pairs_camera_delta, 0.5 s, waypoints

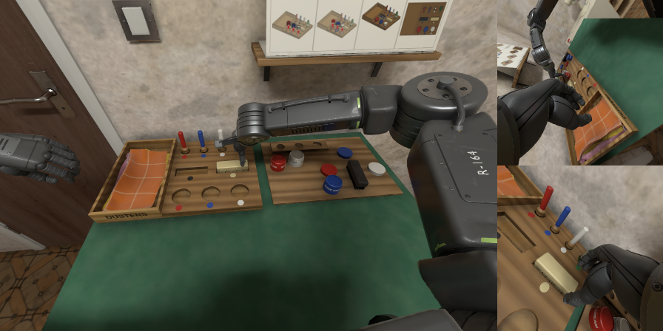R -27 -31 604, -1 69 72, -26 -70 67, 54, tips 13 6 105, 17 73 106, 3 72 105, -11 73 102, -23 74 92. L -374 24 389, -4 47 88, -99 7 -8, 19, tips 16 -28 105, 18 -60 105, 3 -60 105, -10 -61 102, -23 -62 92. Base. Head -12 46. Camera 1298, 0 -69 -72

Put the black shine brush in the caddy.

R: position x=+169 y=+1 z=-16 rotation rx=-0.3 ry=-22.1 rz=-23.9 grip=+1 thumb thumb_x=+0 thumb_y=-1 thumb_z=+0 index index_x=+0 index_y=+0 index_z=+0 middle middle_x=+0 middle_y=+0 middle_z=+0 ring ring_x=+0 ring_y=+0 ring_z=+0 little little_x=+0 little_y=+1 little_z=+0 | L: position x=+1 y=+0 z=+0 grip=-1 thumb thumb_x=+0 thumb_y=+0 thumb_z=+0 index index_x=+0 index_y=+0 index_z=+0 middle middle_x=+0 middle_y=+0 middle_z=+0 ring ring_x=+0 ring_y=+0 ring_z=+0 little little_x=+0 little_y=+0 little_z=+0
